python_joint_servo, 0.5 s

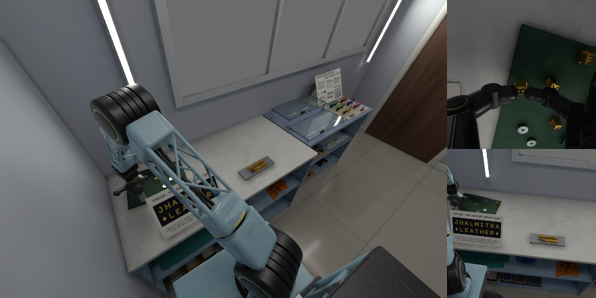R joints -24 50 -1 100 -2 25 18, 710 273 848, 9 1 -100, 99 12 9, 9, tips 0 -18 158, 30 115 165, 0 14 160, -30 119 162. Torso joints 574. Base. Camera 11 161 1730, 62 -37 -69, -52 -86 0
arm.servo_j([-0.421, 0.876, -0.018, 1.739, -0.032, 0.439, 0.323])
arm.gripper.move(0.009)
arm.move_thumb(0.000, -0.018, 0.158)
arm.move_index(0.030, 0.115, 0.165)
arm.move_middle(0.000, 0.014, 0.160)
arm.move_ring(-0.030, 0.119, 0.162)
torso.move(0.574)
base.move(0.000, 0.000, 0.000)

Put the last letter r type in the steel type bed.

arm.servo_j([-0.292, 0.811, 0.007, 1.789, -0.039, 0.457, 0.223])
arm.gripper.move(0.000)
arm.move_thumb(0.000, -0.010, 0.155)
arm.move_middle(0.000, 0.003, 0.155)
arm.move_ring(-0.030, 0.114, 0.166)
